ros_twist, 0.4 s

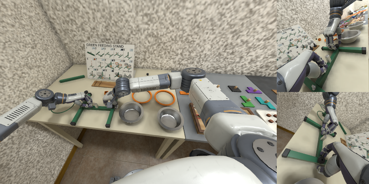R 522 7 893, 0 -4 -100, 66 75 -3, 38, tips 15 20 124, 24 73 125, 6 73 125, -10 40 63, -22 39 57. L 581 146 888, -16 -38 -91, -39 88 -29, 0, tips 15 -44 123, 24 -50 125, 6 -50 123, -10 -43 56, -22 -42 51. Base. Head -20 46. Camera 123 -29 1403, 65 -23 -72, -34 -94 0

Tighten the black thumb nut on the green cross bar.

right_twist: {linear: {x: -0.001, y: 0.001, z: -0.001}, angular: {x: 0.01, y: 0.03, z: 1.43}}
right_gripper: {position: 0.038}
right_thumb: {thumb_x: 0.000, thumb_y: 0.000, thumb_z: 0.000}
right_index: {index_x: 0.000, index_y: 0.000, index_z: 0.000}
right_middle: {middle_x: 0.000, middle_y: 0.000, middle_z: 0.000}
right_ring: {ring_x: 0.000, ring_y: 0.000, ring_z: 0.006}
right_little: {little_x: 0.001, little_y: 0.000, little_z: 0.003}
left_twist: {linear: {x: 0.000, y: 0.000, z: 0.000}, angular: {x: 0.00, y: 0.00, z: 0.00}}
left_gripper: {position: 0.000}
left_thumb: {thumb_x: 0.000, thumb_y: 0.000, thumb_z: 0.000}
left_index: {index_x: 0.000, index_y: 0.000, index_z: 0.000}
left_middle: {middle_x: 0.000, middle_y: 0.000, middle_z: 0.000}
left_ring: {ring_x: 0.000, ring_y: 0.000, ring_z: 0.000}
left_little: {little_x: 0.000, little_y: 0.000, little_z: 0.000}
cmd_vel: {linear: {x: 0.000, y: 0.000}, angular: {z: 0.000}}
head: {pan: 0.00, tilt: 0.00}
